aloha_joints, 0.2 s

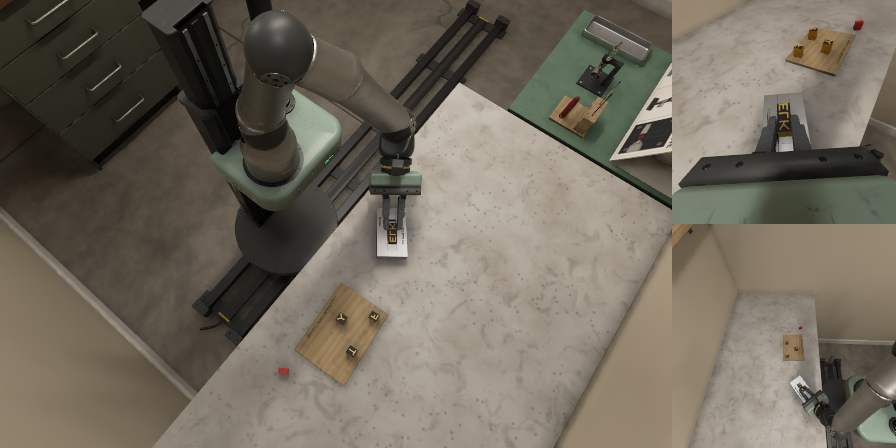R joints 26 18 61 142 98 -71 148, 416 13 905, 50 -64 -59, -79 -61 0, 19. Torso joints 416. Camera 518 -323 1790, -22 27 -94, 78 62 0
[0.448, 0.316, 1.063, 2.471, 1.703, -1.232, 2.576, 0.17, 0.416]

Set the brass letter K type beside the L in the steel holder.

[0.448, 0.322, 1.057, 2.472, 1.694, -1.232, 2.581, 0.31, 0.415]
